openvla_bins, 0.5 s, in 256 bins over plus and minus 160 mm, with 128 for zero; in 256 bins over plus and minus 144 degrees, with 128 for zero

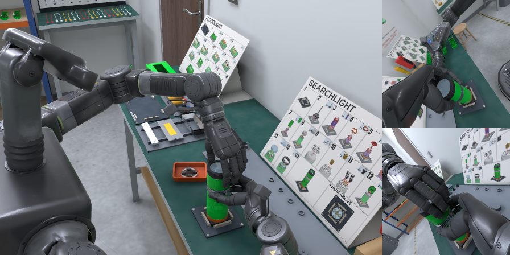R 75 155 930, -80 -7 60, 56 -45 70, 50, tips 17 15 124, 23 81 125, 5 79 125, -12 78 122, -28 76 109. L 70 117 913, 2 85 53, -48 -46 75, 52, tips 13 -13 124, 21 -81 126, 4 -79 126, -13 -71 122, -27 -73 109. Base. Camera 1533, 0 -85 -53

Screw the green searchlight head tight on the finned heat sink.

129 128 128 128 128 128 95 128 128 128 128 128 128 128 128 128 128 128 128 128 128 128 128 128 128 128 152 143 101 126 144 130 128 114 130 127 120 130 128 128 128 128 128 128 128 128 128
